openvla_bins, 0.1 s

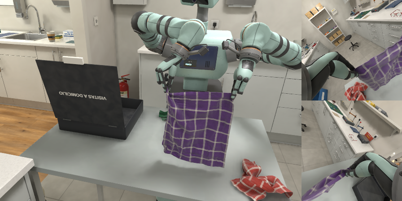R 52 -38 758, 3 95 30, -96 11 -26, 0, tips 13 35 106, 15 43 106, 6 37 54. L 258 -16 717, -22 86 45, 20 -42 89, 0, tips 12 -32 105, 14 -45 106, 5 -37 54. Base. Camera 598, 1 -90 -43

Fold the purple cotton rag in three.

128 128 128 128 128 128 0 128 128 128 128 128 128 128 128 128 128 128 128 128 128 128 1 128 128 128 128 128 128 128 128 128 128 128 128
